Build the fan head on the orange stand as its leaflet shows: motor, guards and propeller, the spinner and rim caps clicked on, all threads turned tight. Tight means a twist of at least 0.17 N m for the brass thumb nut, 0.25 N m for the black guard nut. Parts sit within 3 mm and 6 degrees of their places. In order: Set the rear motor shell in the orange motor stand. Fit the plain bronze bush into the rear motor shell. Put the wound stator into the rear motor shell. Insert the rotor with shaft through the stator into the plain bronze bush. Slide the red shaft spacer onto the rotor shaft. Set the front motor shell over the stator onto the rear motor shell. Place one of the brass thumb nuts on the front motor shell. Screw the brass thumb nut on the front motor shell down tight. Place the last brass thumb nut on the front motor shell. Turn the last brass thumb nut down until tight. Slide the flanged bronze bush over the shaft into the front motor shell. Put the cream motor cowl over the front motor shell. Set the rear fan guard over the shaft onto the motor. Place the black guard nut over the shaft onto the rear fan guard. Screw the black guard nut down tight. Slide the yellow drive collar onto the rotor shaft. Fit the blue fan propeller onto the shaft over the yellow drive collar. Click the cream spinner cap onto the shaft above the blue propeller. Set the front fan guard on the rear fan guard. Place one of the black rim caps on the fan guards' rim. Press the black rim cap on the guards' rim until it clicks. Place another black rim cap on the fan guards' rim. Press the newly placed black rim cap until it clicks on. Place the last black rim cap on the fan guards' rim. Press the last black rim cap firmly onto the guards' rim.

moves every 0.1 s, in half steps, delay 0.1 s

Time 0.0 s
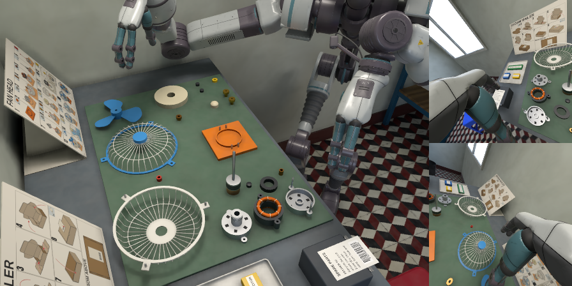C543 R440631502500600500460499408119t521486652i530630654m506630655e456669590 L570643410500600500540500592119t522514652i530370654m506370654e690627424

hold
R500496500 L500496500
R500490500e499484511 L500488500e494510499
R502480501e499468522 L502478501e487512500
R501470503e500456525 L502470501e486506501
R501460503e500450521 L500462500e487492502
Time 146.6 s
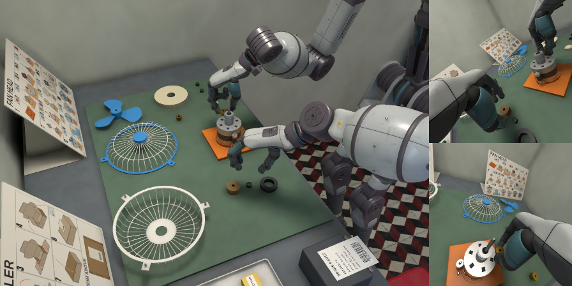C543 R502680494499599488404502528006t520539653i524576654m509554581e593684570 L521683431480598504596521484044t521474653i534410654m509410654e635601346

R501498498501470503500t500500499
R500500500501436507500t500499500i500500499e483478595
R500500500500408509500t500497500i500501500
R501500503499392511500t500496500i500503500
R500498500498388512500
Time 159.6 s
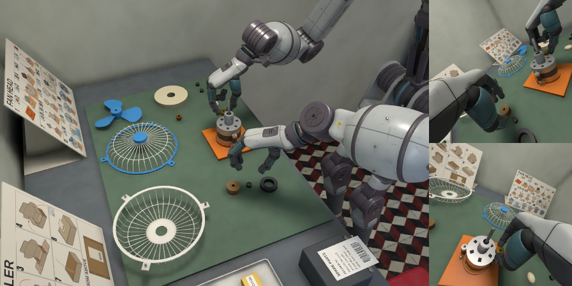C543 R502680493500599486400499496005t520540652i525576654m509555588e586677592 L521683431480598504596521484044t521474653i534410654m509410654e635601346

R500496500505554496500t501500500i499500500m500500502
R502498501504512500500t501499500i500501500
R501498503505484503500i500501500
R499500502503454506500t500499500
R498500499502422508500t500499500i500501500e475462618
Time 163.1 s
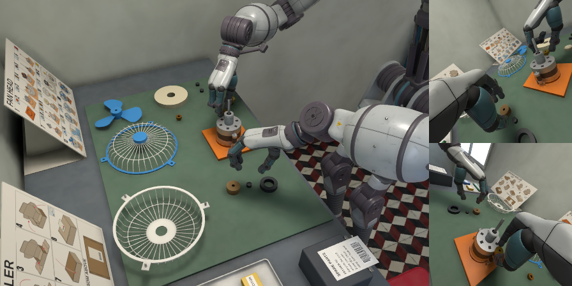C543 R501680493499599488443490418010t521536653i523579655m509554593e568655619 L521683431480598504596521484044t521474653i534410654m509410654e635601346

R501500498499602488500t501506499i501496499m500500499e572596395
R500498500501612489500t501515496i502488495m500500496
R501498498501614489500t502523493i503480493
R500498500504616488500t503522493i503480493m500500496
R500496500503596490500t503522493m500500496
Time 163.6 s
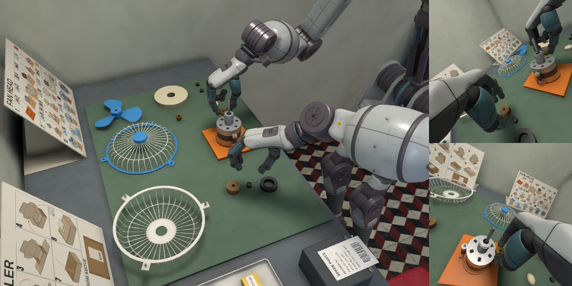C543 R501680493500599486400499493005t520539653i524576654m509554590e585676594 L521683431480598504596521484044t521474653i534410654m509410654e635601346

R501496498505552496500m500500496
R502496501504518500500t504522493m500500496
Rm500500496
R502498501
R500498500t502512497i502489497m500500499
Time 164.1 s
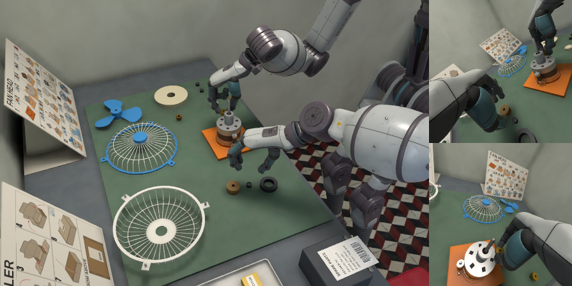C543 R502680494498599488404502527005t521540653i524575654m509554583e588682575 L521683431480598504596521484044t521474653i534410654m509410654e635601346

R500498500501504498500t499501500i500499500m500500502
R499498502500498500500t499499500i500501500
R502498501501484503500e494492528
R501500503500458504500t500500499
R499500502501424507500t500499500i500500499
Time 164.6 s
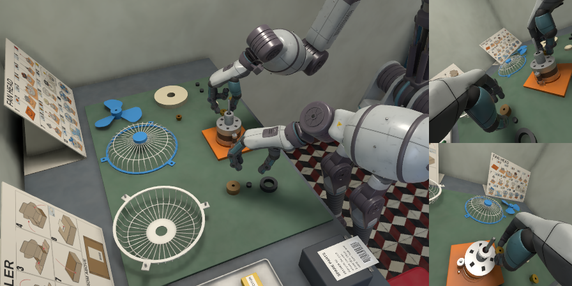C543 R502680493498599488402501520008t520538653i524578655m509554585e588681576 L521683431480598504596521484044t521474653i534410654m509410654e635601346

R499502502501400512500t500496500i499503500e468442649
R500500500498388512500t500496500i499503500
R502500501496388512500
R500498500497390510500i500501500m500500503
R499498502495406509500t502503500i500498500m499500508
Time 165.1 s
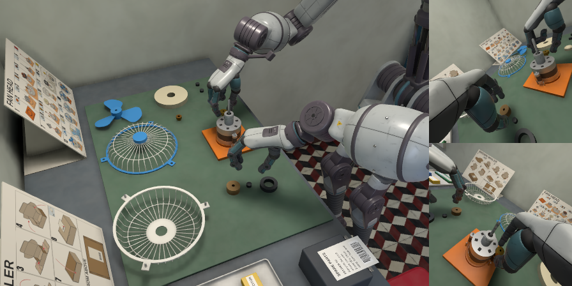C543 R502680493498599490423492437013t520534653i523581655m509554585e577666609 L521683431479598504596521484044t521474653i534410654m509410654e635601346

R496498503495442504500t502505500i501496500
R499500502496480500500
R501500498496510495500t500503500i500496500
R501498498497538494500t500504499i500495499
R501500498498572490500t502513497i502487496m500500496e558572438
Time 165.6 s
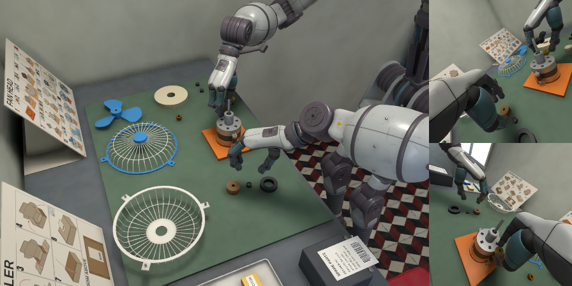C543 R501680493499599488444490418009t521537653i524578655m508554593e568654620 L521683431480598504596521484044t521474653i534410654m509410654e635601346

R500500500499600488500t503522493i503480492
R500500500501612489500i503480492m501500496
R500498500503616490500t504522493i503479493m501500496
R500498500504616488500i503480493m500500496
R502498501503600490500t503513497i502488497m500500499
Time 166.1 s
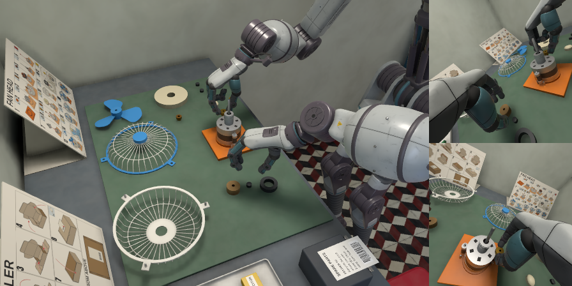C543 R501680494499599486400498492005t519539652i524575654m509555587e584675595 L521683431480598504596521484044t521474653i534410654m509410654e635601346

R503498499503560495500t500502499i500498499m500500502e505522410
R502498501505520498500t501500500i500501500
R501498503504490502500t501499500m500500502
R501500503503462504500t501499500i500500499
R500500500502428508500t500499500i500501500
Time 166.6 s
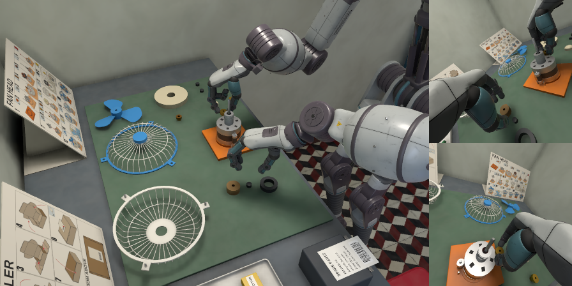C543 R501680494499599488402501521008t519538653i524577654m509554588e587681577 L521683431480598504596521484044t521474653i534410654m509410654e635601346

R500500500501400512500t500498500e467442648
R499500502498388512500
R499500502496388512500i500500499
R499498502496390512500
R500496500495404509500t502502501i499500501m500500504
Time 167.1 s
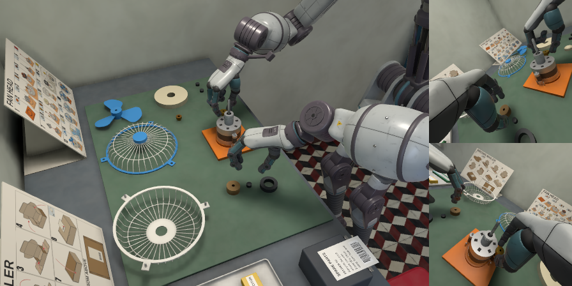C543 R501680493498599490422493438010t519536653i524579654m509554589e577666608 L521682431479598503596521484044t521474653i534410654m509410654e635601346

R499496502495438504500t502504500i499505501
R500498500496476500500t502505500
R500500500496508498500t501503499i500497499
R501498498497534494500t502510497i502488497m500500498
R501500498498570490500t502518495i503480495m500499496e555568443
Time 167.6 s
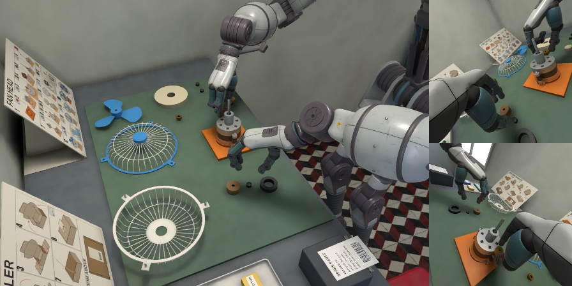C543 R501680494499599488444490418009t521538653i523580654m509554592e567653621 L521683431480598504596521484044t521474653i534410654m509410654e635601346

R501500498499598488500t503523493i503479494
R501498498499612488500t503522493m500500496
R501500498501614489500t503522493m500500496
R500500500504614488500i503481493m500500496
R501500498504602488500t502515496i502487496m500500498
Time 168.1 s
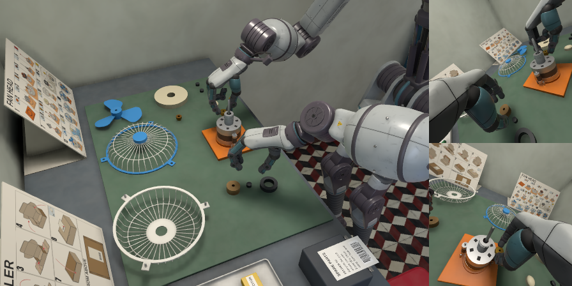C543 R501680494500599486401498489005t520539653i524576654m509554586e583674597 L521683431480598504596521484044t521474653i534410654m509410654e635601346

R501500498504566493500t500504499i500497499m500500502
Rt500500499i500501500
R500500500504492502500t501499500
R499500502503466504500i500501500e486484556
R499500502502430508500t501499500
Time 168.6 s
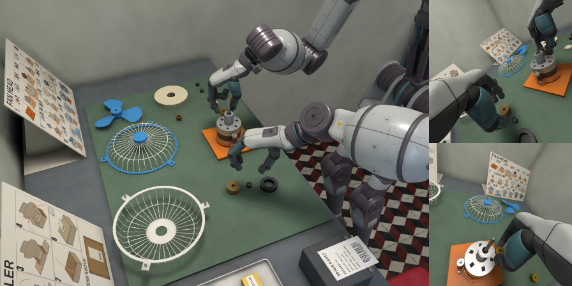C543 R502680494499599488402502522008t520537653i524578654m509554587e587681577 L521683431480598504596521484044t521474653i534410654m509410654e635601346

R498500499501402512500t500497500i499503500
R500500500498390512500
R500498500496388512500t500497500i500502500m500500501
R499498502496390512500i500501500m500500503
R499498502495400509500t501503500m499500505
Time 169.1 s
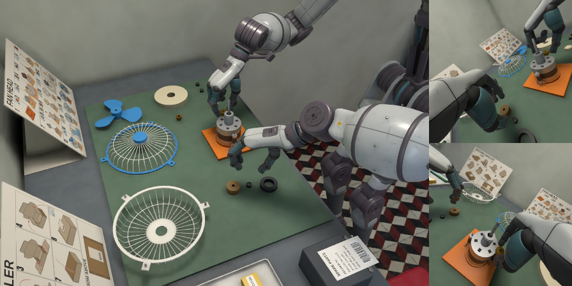C543 R502680493498599490421493440013t521534653i523581654m509554588e577666608 L521683431479598504596521484044t521474653i534410654m509410654e635601346

R499498502495436504500t501505500i500498500
R497496501496474500500
R500498500496506498500t500504500
R500498500497530496500t500499500i500497500
R503500499498566492500i500497501
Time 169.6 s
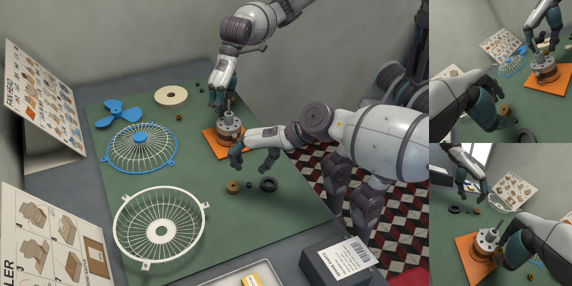C543 R501680494499599488445490417008t521538653i523579654m508554592e567653621 L521683431480598504596521484044t521474653i534410654m509410654e635601346

R501500498499596488500
R501500498499610488500t500505499i500498499
R500498500501614489500t501514497i502489496m500500497
R500498500504614488500t502522494i503481493m500500496
R501498498504606488500t503523493i503480493
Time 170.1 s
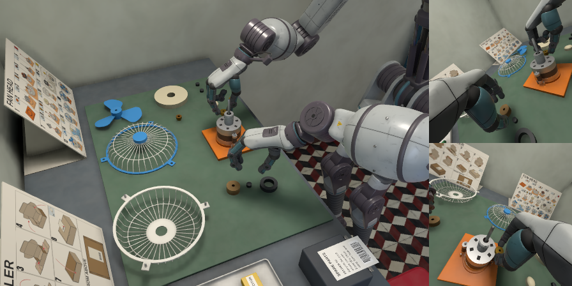C543 R501680494500599486401498488006t520539653i524577654m508554591e582673599 L521683431480598504596521484044t521474653i534410654m509410654e635601346

R501498498504566493500t504523493i503480493m500500496
R501498498505526498500t506522493m500500496
hold
Rt507519494i503483494m500500496
Rt506512497i501490497m500500496
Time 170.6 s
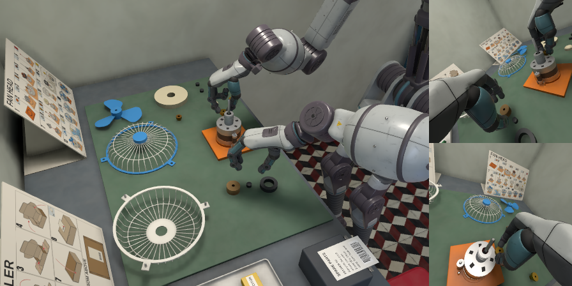C543 R502680494499599488404502526004t519540653i524576654m508554585e586681577 L521683431480598504596521484044t521474653i534410654m509410654e635601346

Rt505510497i501493498
R500500500m501500496
Rm500501497
hold
hold
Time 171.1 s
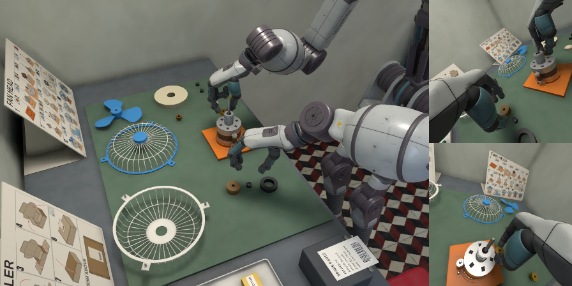C543 R502680494499599488404502526006t520540653i524577654m509555579e586680577 L521683431480598504596521484044t521474653i534410654m509410654e635601346

R498502499t503507499i501494499
Rt501502500i500498500
R500500500t500499500i500501500
hold
Ri500501500
Rt501499500i500501500
Rt500497500i499503500
hold
Rt500497500m500500502
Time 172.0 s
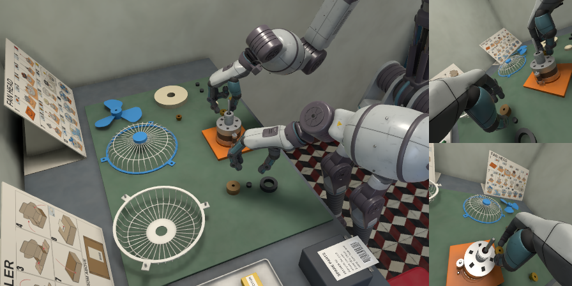C543 R502680494499599488404502526010t520536653i524579655m508555579e586680577 L521683431480598504596521484044t521474653i534410654m509410654e635601346

Rt501498500i500501500m500499506
R500500500500498500500i500501500m500499505
R498500499504488500500i500501500m500499508
R499502497509478500500i500501500m500501505
R499502497511474501500m500501505
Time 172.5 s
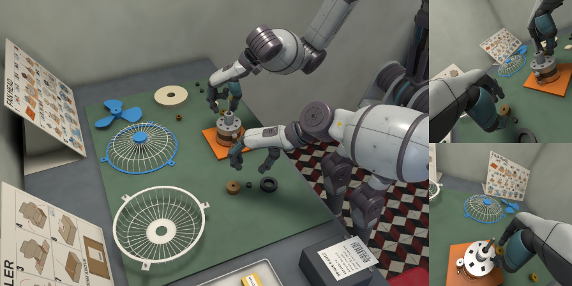C543 R502680494499599489403502523014t521533653i523582655m509554585e586680578 L521683431480598504596521484044t521474653i534410654m509410654e635601346

R498502499511472501500m500500503e475484534
R499500497509472500500m500500503
R499500497509472500500m500500503
R501500498504470500500
R500500500500464500500
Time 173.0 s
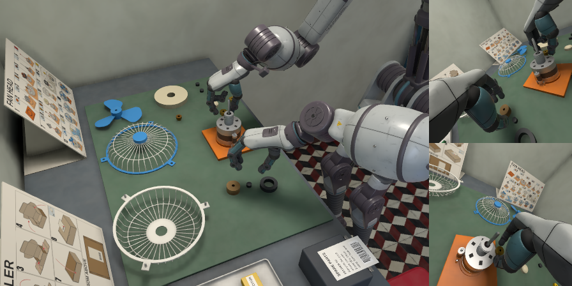C543 R501680493500600499400500499015t521533653i523583655m509554592e579676585 L521683431480598504596521484044t521474653i534410654m509410654e635601346

R500500500498446499500
R499500502498428499500e470452590
R499500502498420499500
R499500502496426498500t501502500i500499500
R497500501496450498500t500505500i500496500
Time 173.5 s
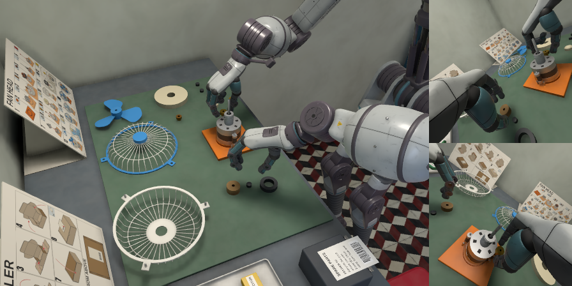C543 R501680493499600501413500450015t521533653i523583655m509554593e572667602 L521683431480598504596521484044t521474653i534410654m509410654e635601346

hold
R500500500496506498500t500504500i500496500
R500500500498530499500t500499500i500496500
R500500500500556500500t500501500i500499500
R501500498500576500500t501510497i501491497m500500498
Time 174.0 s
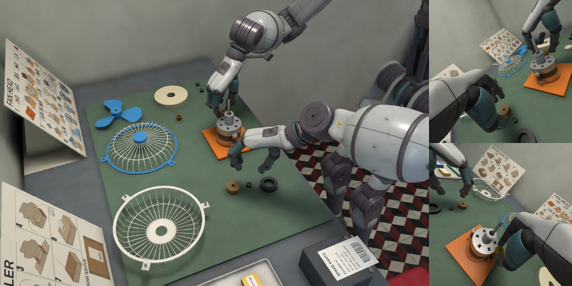C543 R501680493500600500421500439009t521537653i523579655m509554593e571664607 L521683431480598504596521484044t521474653i534410654m509410654e635601346

R501498498502584501500t502520494i503482494m500499496
R501498498502580501500t502521493i503481493m500500497
R501498498504554502500t502513496i502488496
Rt502502499i500499499m500500502
R500498500502494501500t502494501i499506501m500500503
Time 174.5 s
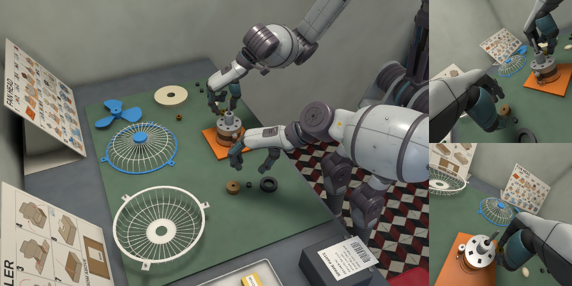C543 R501681493500600499400500497005t519540652i524576654m509554589e579676586 L521683431480598504596521484044t521474653i534410654m509410654e635601346

R500498500502470501500t502493501i499507501e486482540
R500498500500444500500t502494501i499507501m500500502
R500500500500426500500t501497500i500503500
R499500502498418499500
R499500502496422498500t499504500i500497500
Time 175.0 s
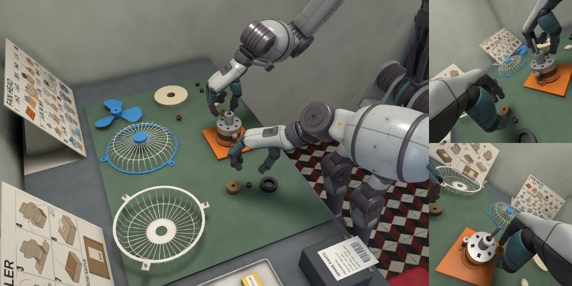C543 R501680493500600501406500465016t522533653i523584655m509554593e575671597 L521683431480598504596521484044t521474653i534410654m509410654e635601346

R497498501496448498500t499505500i500496500
R498498499496478498500i500495500
R501500498496506498500t500504500i500495500
R502500501498528499500t500499500i500495500
R502502501500554500500t501503499i501497499m500500499
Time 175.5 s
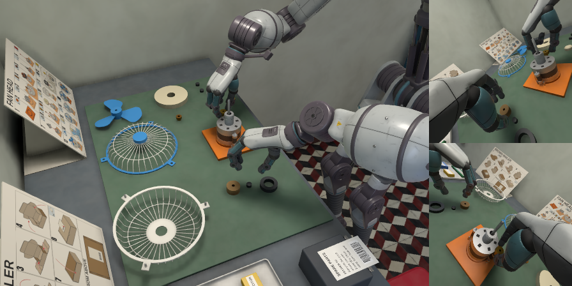C543 R501680493500600500425500434009t521537653i523579655m509554593e569663608 L521683431480598504596521484044t521474653i534410654m509410654e635601346

R500500500500576500500t502512497i502489496m500500497
R501500498502586501500t502521494i503480493m500499496
R501498498504580502500t501516495i502484495m500500498e525546402
R501498498504554502500t500504499i500496499m500500501
Rt500498500i500502500m500500503
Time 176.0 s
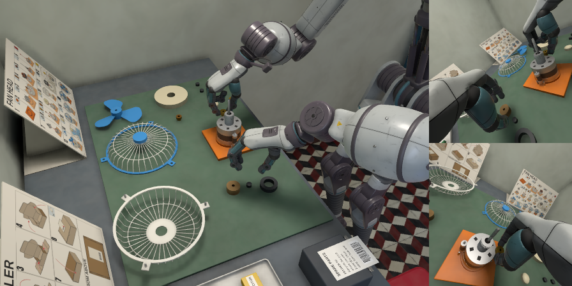C543 R501681493501600498401500488005t521539653i524576654m509554590e578675589 L521683431480598504596521484044t521474653i534410654m509410654e635601346

R499500502502494501500t501498500
R499498502502470501500t501498500i500502500m500500501
R500500500500444500500t501498500
R500500500500426500500t500497500i499503500
R499500502498418499500i499503500e460440601
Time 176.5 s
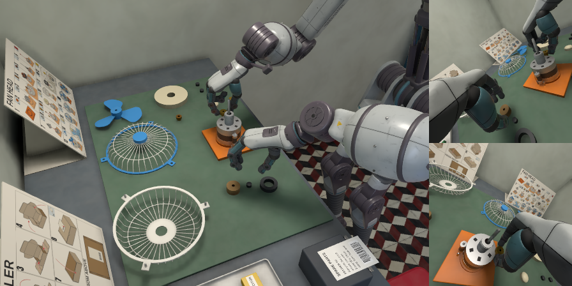C543 R501680493500600500402500478010t521536653i524579654m509554592e577673592 L521683431480598504596521484044t521474653i534410654m509410654e635601346

R499498502496422498500t500502500i500499500
R499498502496446498500t500505500i500497500
hold
R501500498496506498500t500504500i500496500
R501500498498530499500t501500500i500499500
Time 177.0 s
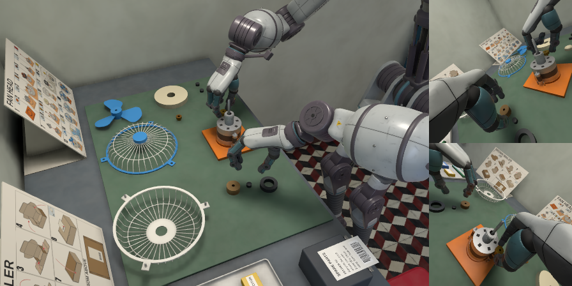C543 R501680493500600500426500432009t521537653i523579655m509554592e568661609 L520683431480598504596521484044t521474653i534410654m509410654e635601346

R500502500500556500500t501509498i501491498m500500498
R500502500500576500500t503517495i503483495m500500496
R501500498502586501500t503524492i504477491
R501498498504580502500t502516495i502485495
R501498498504554502500t501504499i500497499m500500501
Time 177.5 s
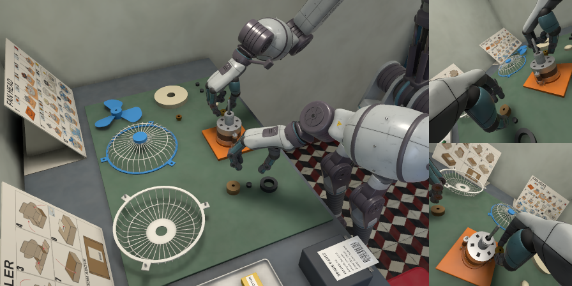C543 R501681493501600498403500475005t520540652i524576654m509554589e576672595 L521683431480598504596521484044t521474653i534410654m509410654e635601346

Rt502499500i500502500m500500502
R499498502502492501500t503498500m500500502
R499498502502470501500t502498500i500502500
R500500500502446501500m500500501
R500500500500426500500t500497500i499503500e468450594
